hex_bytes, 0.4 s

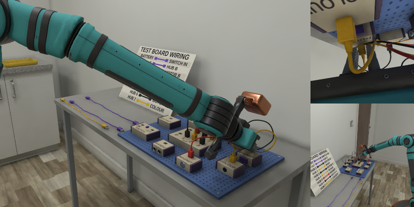R 283 380 747, 61 62 49, -62 0 78, 19. Camera 1199, 0 31 95, 100 0 0

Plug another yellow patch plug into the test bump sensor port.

7F98017F980882D7FBD46
